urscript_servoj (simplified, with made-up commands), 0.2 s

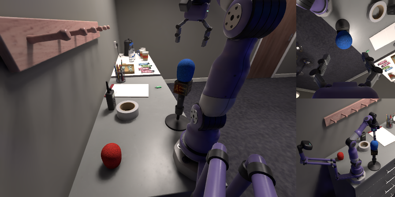R joints 60 -13 76 0 111 40, 101 -177 366, 5 -9 -99, 98 -17 7, 82. Camera 37 318 430, 36 -78 -52, -91 -42 0
servoj([1.0509, -0.2348, 1.3350, -0.0015, 1.9362, 0.6919])
rq_move(0)

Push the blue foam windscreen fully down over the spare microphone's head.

halt
